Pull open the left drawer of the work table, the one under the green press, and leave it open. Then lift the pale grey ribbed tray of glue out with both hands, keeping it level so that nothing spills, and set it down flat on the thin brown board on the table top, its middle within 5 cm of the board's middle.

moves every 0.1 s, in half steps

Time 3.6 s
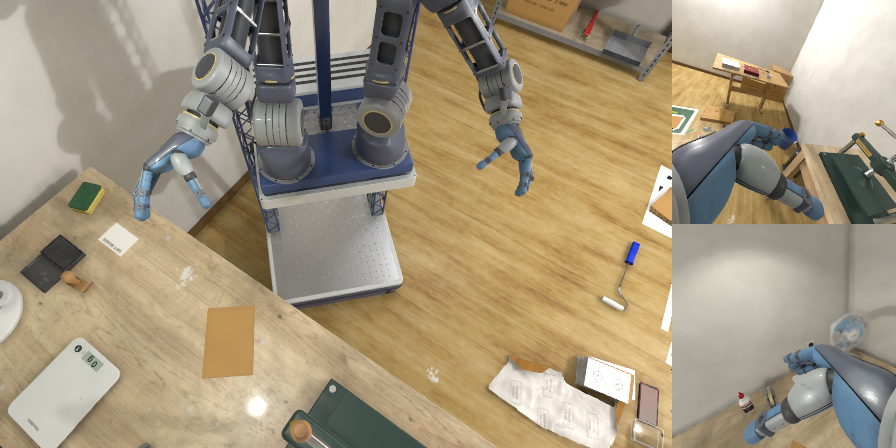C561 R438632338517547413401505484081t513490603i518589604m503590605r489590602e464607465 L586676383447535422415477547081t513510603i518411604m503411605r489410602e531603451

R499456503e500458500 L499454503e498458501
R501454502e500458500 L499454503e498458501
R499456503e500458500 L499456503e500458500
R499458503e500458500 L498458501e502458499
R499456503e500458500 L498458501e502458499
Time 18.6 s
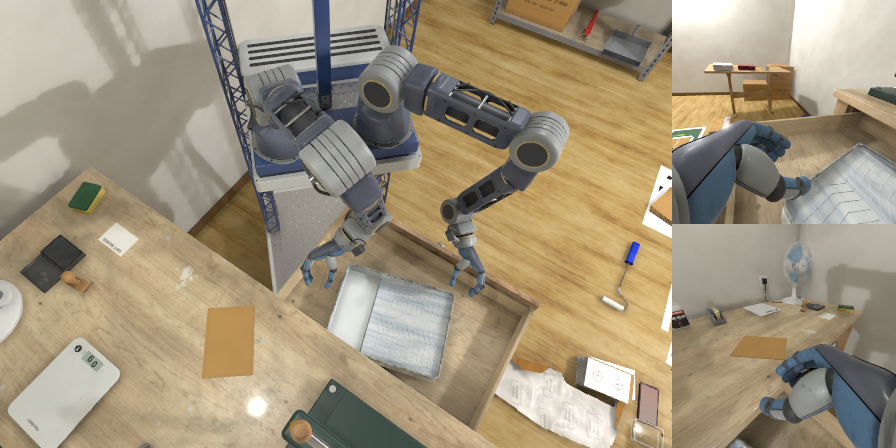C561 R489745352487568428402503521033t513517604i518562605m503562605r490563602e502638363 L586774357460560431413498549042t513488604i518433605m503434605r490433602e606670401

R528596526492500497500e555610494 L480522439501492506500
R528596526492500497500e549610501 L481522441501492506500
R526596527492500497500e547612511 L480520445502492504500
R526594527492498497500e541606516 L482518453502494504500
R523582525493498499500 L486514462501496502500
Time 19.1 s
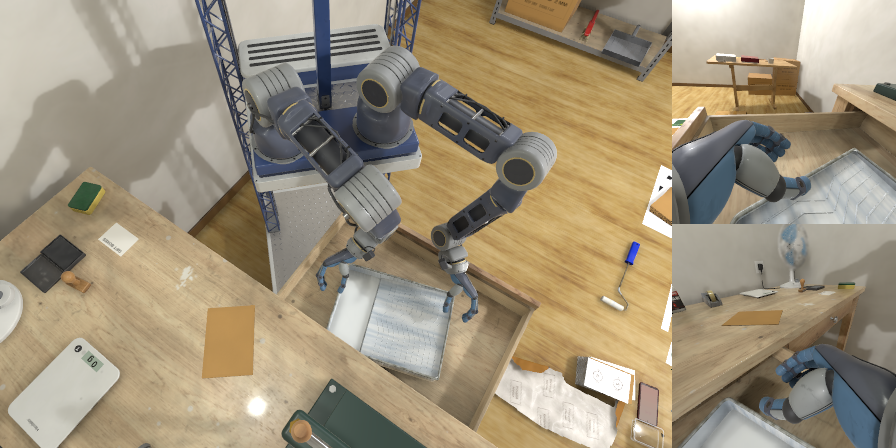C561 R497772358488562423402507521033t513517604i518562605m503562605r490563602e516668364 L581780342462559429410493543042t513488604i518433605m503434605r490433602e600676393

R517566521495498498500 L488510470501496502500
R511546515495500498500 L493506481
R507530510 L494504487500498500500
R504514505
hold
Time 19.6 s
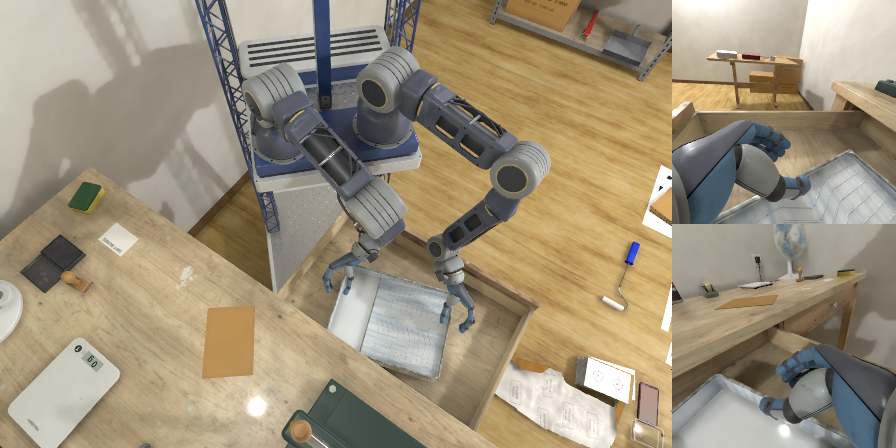C561 R500783361488560420402508520033t513517604i518562605m503562605r490563602e520681368 L579782336463559429409492541042t513488604i518433605m503434605r490433602e598678390

R499498503
hold
hold
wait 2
R498496501 L499498503
hold
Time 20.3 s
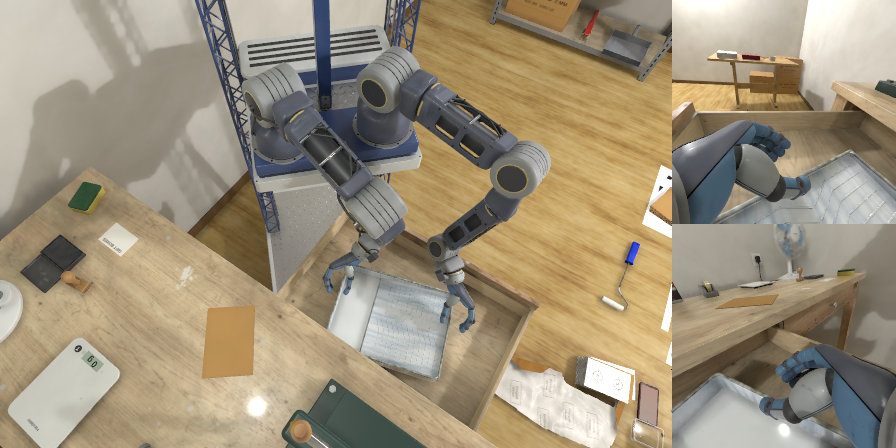C561 R500783361489560421402508520033t513517604i518562605m503562605r490563602e520681368 L579782336463559429409492541042t513488604i518433605m503434605r490433602e598678390

hold
hold
R498506496499498498500t500505500i500495500m500495500r500495500 L498506496t500488500i500511500m500512500r500512500
R496516491 L495514489501500502500i500512500
R495524485i500495500m500495500r500495500 L492522484t500489500i500511500m500511500r500511500
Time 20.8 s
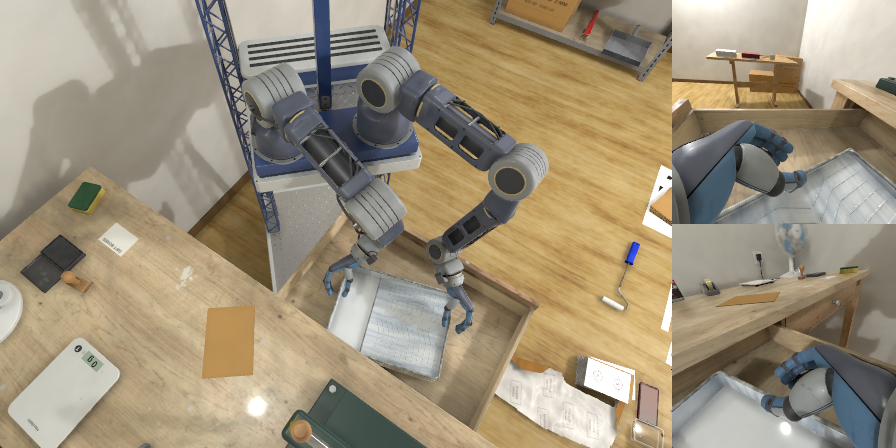C561 R500785360490560420402509519025t513521604i518558605m503558605r490559602e520682368 L579785335463560429409491541022t513478604i518443605m503444606r490443603e597680390

R492530484t500504500i500496500m500496500r500496500 L492526484t500493498i500504499m501502499
R493530486i500498500m500499500r500497500 L493528486t500498500i500503500m500502500
R495526489t501514496i500492498m500496499 L495526489t500493498i500505499m500504499
R497520495t500504499i500497499m500498499 L497520495t502481493i499512497m500508498
R498516496t501512497i500492498m500495499 L497516499t500498500i500501500m500501500
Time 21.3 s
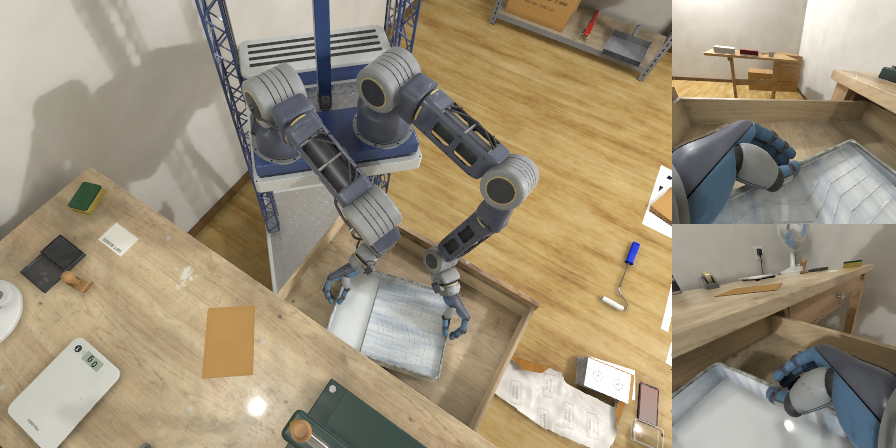C561 R499793356490560420402509519010t513530603i518551604m503554604r490555602e519688368 L578792331463559429409491541000t515465601i517454603m503451604r490447603e595687389

R497512499t499494502i500503501m500501501 L499510498t501492498i500504499m500502499
R498508501t499493502 L499508498t496511504i500494502m500496501
Rt499492502 L497508499t494513504
Rt500497501 Lt492515504
Lt491515503
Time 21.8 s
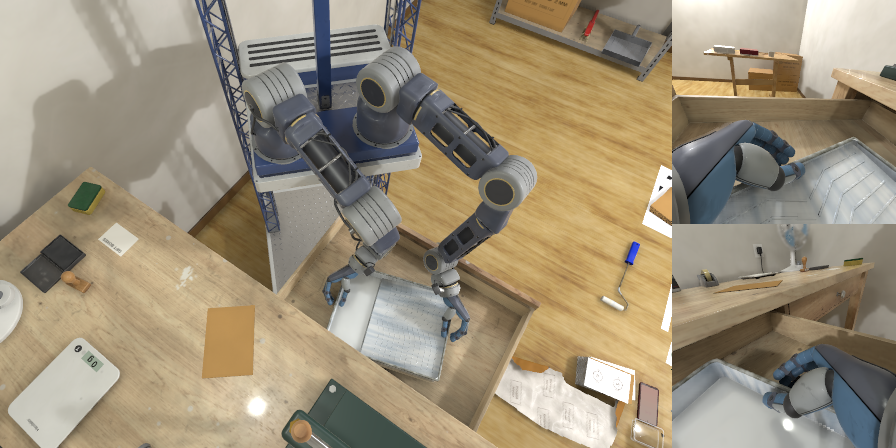C561 R499795356490560420402509519018t513523605i518554605m503554605r490555602e519690368 L578793331463559429409491540015t514475605i517448605m503447605r490447603e594688389

Lt492509501
Rt500507500i500496500m500495500r500495500 Lt498493500i500505500m500504500r500506500
L499500503t500491499
Rt500507499i500495500m500494499r500494500 L499502503t500489499i500505500m500505500r500506499
Rt500506499i500495500m500494499r500494500 Lt499490499i500505500m500505500r500506499
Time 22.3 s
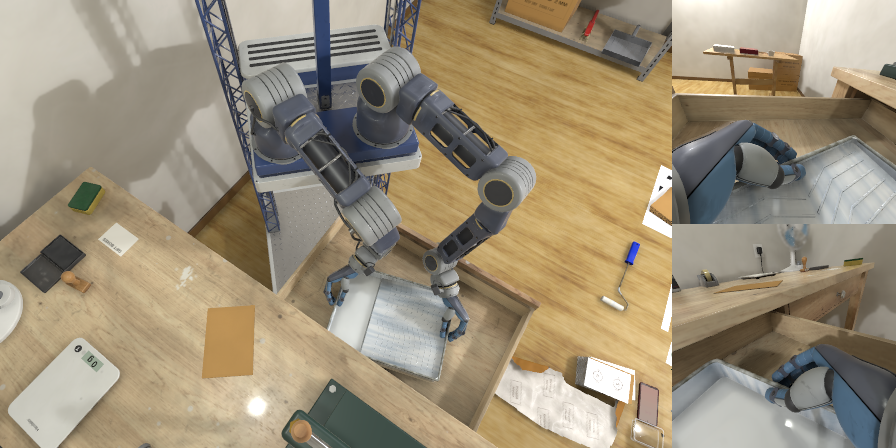C561 R499794356490560420402509519007t513530605i518549605m503549605r490549602e519690368 L578794331462559429409491541008t515473606i517453606m503452605r489453602e594689388

Rt500501500i500495500m500495500r500494500 Lt498491499i500505500m500505500r500505500
Ri500495500m500496500r500494500 Lt497491499i500505500m500505500
R498498501i500495500m500496500 Lt497489496i500504498m500501499r500501499
R498496501t501515495i499494497m500497498r500496499 L499498503t499476489i499511494m501504497r501504498
R498492501t503528487i499487493m500494496r501495498 L498494501t502465480i499518490m501508495r501505497
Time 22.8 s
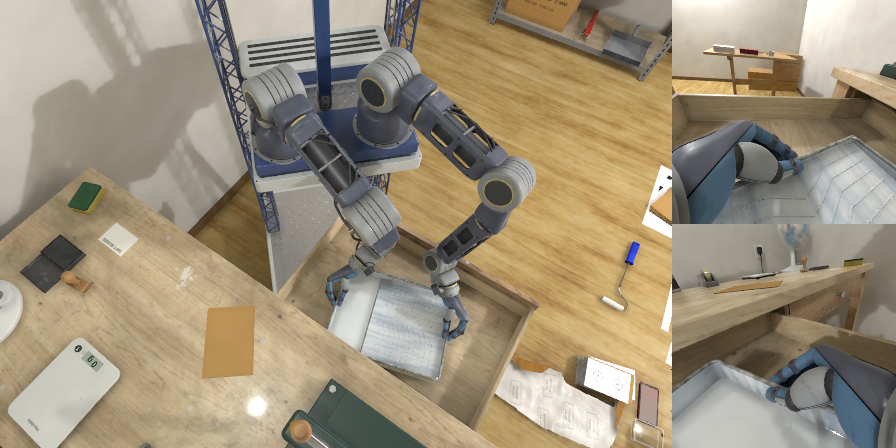C561 R499794356490560420402509519000t512531605i517543605m503544605r489543603e519690368 L578793331462559429409491541000t516467605i516456605m504455605r489456602e594689388

R498488501t506537478i499483489m501492494r501494497 L499488503t502464478i499520489m501510495
R499484503m501492495 L501484502r501506497
R499484503i498483491m501491496 L501484502i499520489
R498486501 L500484500
Rr501493497
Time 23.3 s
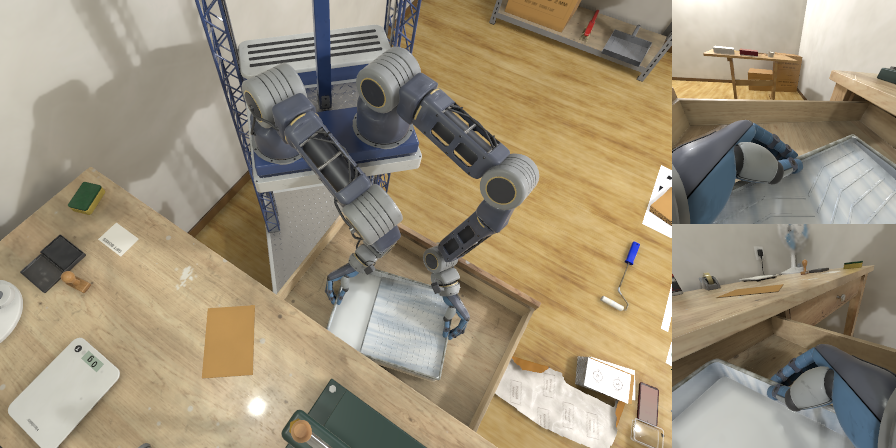C561 R499791356490560420402509519000t513533604i517543604m505544605r489543603e519687368 L578790331463560429409491541000t516467605i517456605m505456605r490456602e594686388

R499494503m499491495
hold
hold
R501498511 L502496504500502500500
R503496521499504498500 L503494505500504500500
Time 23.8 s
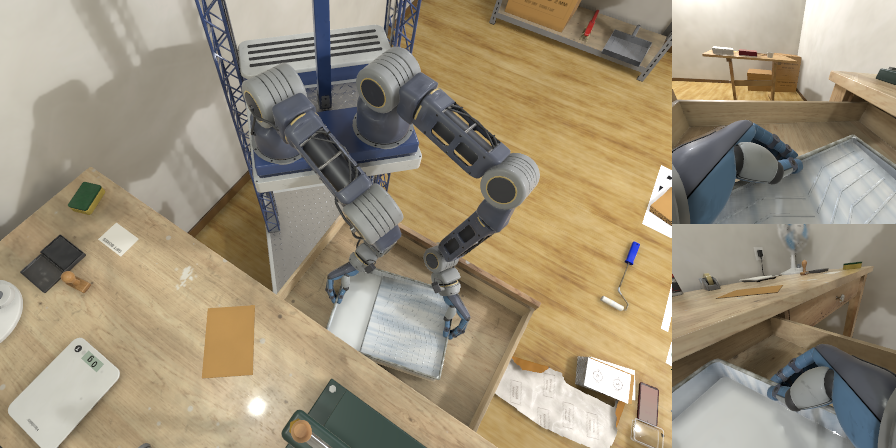C561 R499791357490560420402508519000t512532604i517543604m502543604r489543603e519687368 L578790331462560429410492542000t516467605i518457605m505456605r490456602e595686388

R508492536499510498500 L503492512500508500500
R512486548500512500500 L501486517500510500500
R510472559500514500500 L500472522501514502500
R509456566499516498500e508478503 L493456523501516502500
R501438564499518498500 L484436518500516500500
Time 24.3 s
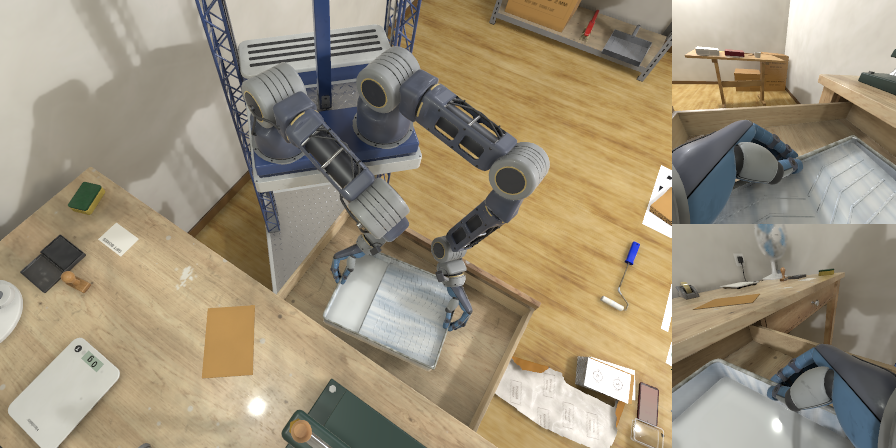C561 R502784371480560422405509531000t512532604i517543604m502543604r489543603e522684370 L577783336454560434415491552000t516467605i518457605m505456605r490456602e598680390

R493422554500516500500t506535479r502492496 L478420515500514500500
R481412540498512501500 L469410510500512500500
R471408527497510499500 L462406505500508500500
R455410513499506498500e473422480 L453408500
R442418499e458426473 L445414497
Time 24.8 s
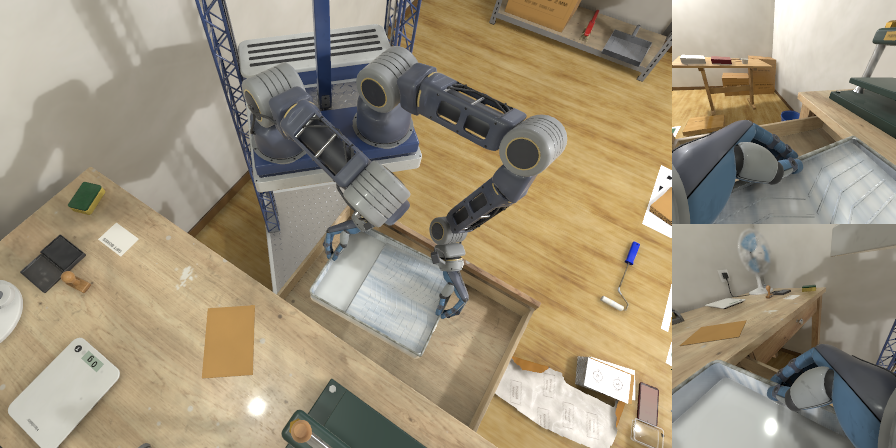C561 R495761379474560424408509539000t512532604i517543604m502543604r489543602e519666367 L566760338449560438419492559000t516467605i517457605m505456605r490456602e596658390

R429432485500496500500e455438475 L437430494501496502500
R419448474500492500500e450448475 L432444492500492500500
R410466465500490500500 L428462492498490501500
R407480458498488501500 L426478493500486500500
R406492456498486501500 L426490493500484500500t503464478i498519490m499509494
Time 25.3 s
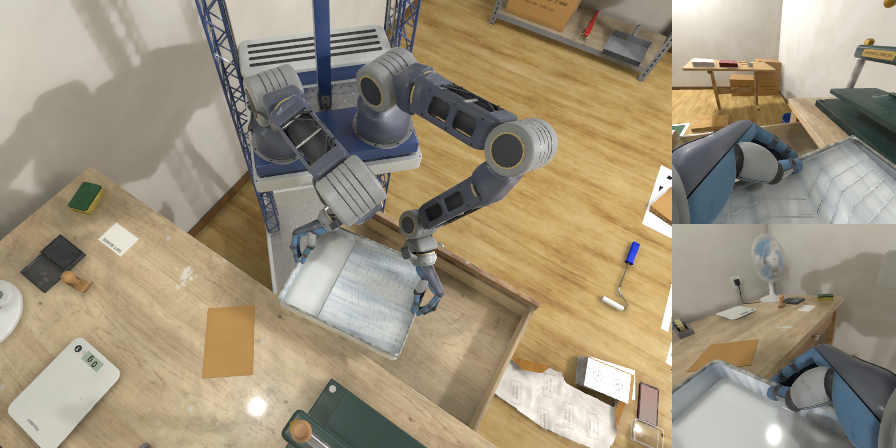C561 R473751370480559422405508530000t512532604i517543604m502543604r489543602e507654360 L548750335455560434415492551000t516467605i518457605m505456605r490456602e586650382

R406500456499486498500e442500470 L426498493500484500500
R406504456500486500500e434508467 L425504496501486502500
R405506459500486500500 L422506499501486502500m502508496
R402508462500486500500 L419508501500484500500
R400508468500486500500 L415506503500486500500
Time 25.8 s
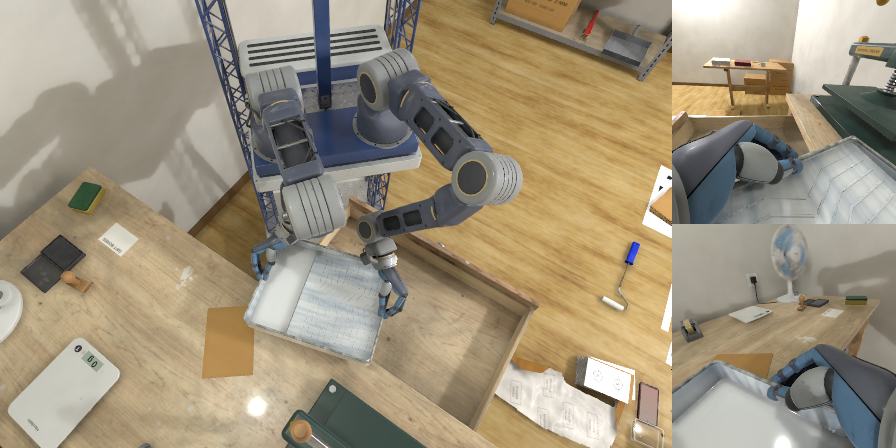C561 R448753358491560420402508518000t512532604i517543604m502543604r489543602e490656353 L527752334464560429409492540000t516467605i518457605m504456604r490457602e571659370

R399504473500488500500 L411502505500488500500
R398500480499492498500 L407500504500490500500m500509495
R397498483499496498500 L404498499
R397496485 L403496491
R403496482500502500500 L405494477499502503500
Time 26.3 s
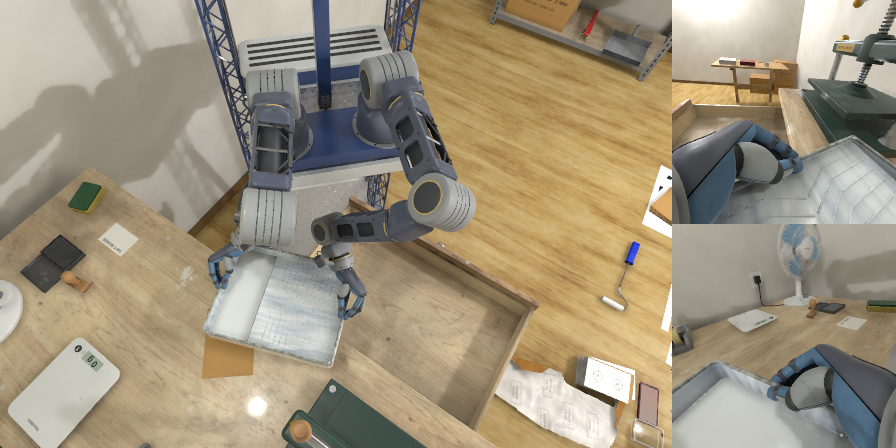C561 R422753353495559420401509513000t512532604i517543604m502543604r489542602e470658349 L502752333467560427407492535000t516467605i518457605m506456604r490457602e551668362

R410496479500506500500 L409494463499504503500e441514488
R419494474500508500500 L417496451500508500500e447510492
R428494474500510500500 L423496446500510500500e453502494
R439496474500512500500i499484492 L432494441500512500500e463498496
R448498474500512500500 L441496442501512502500
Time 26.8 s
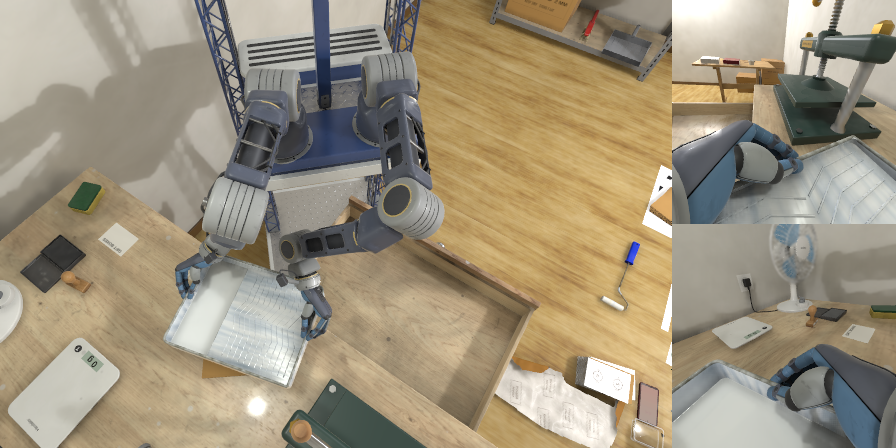C561 R403753345488560421403509521000t512532604i518543605m502543604r489542602e457653350 L481751319461560430410492543000t516467605i518457605m506456604r490457602e536669360

R458500476500510500500 L449500444501510502500
R463502478500510500500 L454502451498510501500t504464478m499510494
R468504480499510498500 L461504455498510501500
R474508482499508498500 L468508460500508500500
R481518489500506500500 L475516472501506502500m497511493
